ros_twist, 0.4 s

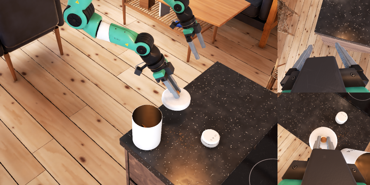R 250 -149 123, 53 10 -84, 20 -98 0, 19. L 238 199 64, 48 0 -88, 0 -100 0, 80. Base. Camera 483 -981 1013, -30 63 -72, 91 42 0

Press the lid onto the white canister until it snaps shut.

right_twist: {linear: {x: -0.048, y: -0.141, z: 0.112}, angular: {x: 0.01, y: -0.05, z: -0.62}}
right_gripper: {position: 0.000}
left_twist: {linear: {x: 0.000, y: 0.000, z: 0.000}, angular: {x: 0.00, y: 0.00, z: 0.00}}
left_gripper: {position: 0.080}
cmd_vel: {linear: {x: 0.000, y: 0.000}, angular: {z: 0.000}}
